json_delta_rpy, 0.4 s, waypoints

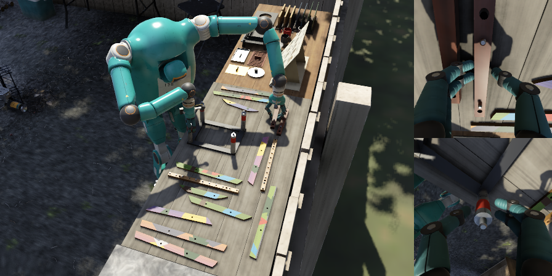R 329 -47 832, -1 -3 -100, 96 -29 0, 40, tips 0 -29 145, 12 27 146, -12 28 147. L 435 457 738, 0 0 -100, -78 -62 0, 28, tips 0 23 146, 12 -22 147, -12 -22 147. Base. Camera 1601 -770 2134, -61 40 -69, 56 82 -2

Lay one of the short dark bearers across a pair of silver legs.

{"right": {"position": {"x": -0.2, "y": -0.1, "z": -0.2}, "grip": 0.31, "thumb": {"thumb_x": 0.0, "thumb_y": 0.2, "thumb_z": 0.0}, "index": {"index_x": 0.0, "index_y": -0.2, "index_z": -0.2}, "middle": {"middle_x": 0.0, "middle_y": -0.1, "middle_z": -0.1}}, "left": {"position": {"x": -0.1, "y": -0.1, "z": -0.9}, "rotation": {"roll": 0.0, "pitch": 0.0, "yaw": 0.2}, "grip": 0.05, "thumb": {"thumb_x": 0.0, "thumb_y": -7.6, "thumb_z": -0.9}, "index": {"index_x": 0.0, "index_y": 8.4, "index_z": -0.9}, "middle": {"middle_x": 0.0, "middle_y": 8.9, "middle_z": -0.9}}, "base": {"forward": 0.0, "left": -0.2, "turn_left": 0.0}}
